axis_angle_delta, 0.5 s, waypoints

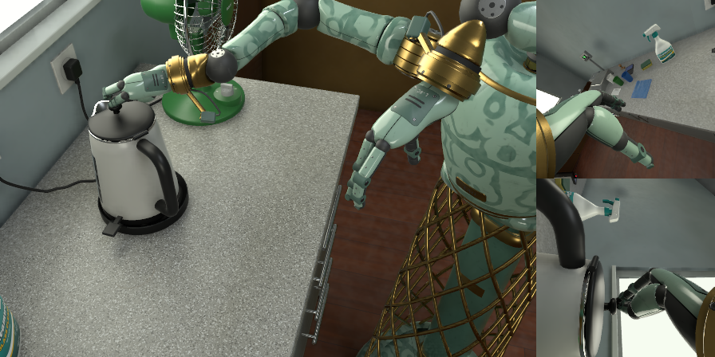R 518 -483 251, 42 -73 -54, 87 14 48, 0, tips 11 38 102, 18 40 105, 4 41 105. L 400 20 374, 0 0 -100, -100 0 0, 81, tips 13 10 103, 18 -89 104, 3 -89 105. Camera 771 279 789, -44 -57 -69, -78 62 -1

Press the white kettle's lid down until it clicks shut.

right position: -0.1 -0.1 -1.5; rotation: 0.28 0.96 -0.10 0.6; gripper: 0.0; thumb: 0.6 2.7 -1.6; index: -0.3 -2.0 -1.2; middle: 0.0 -1.0 -0.6
left position: -0.2 0.1 0.0; rotation: -0.42 -0.83 -0.38 0.1
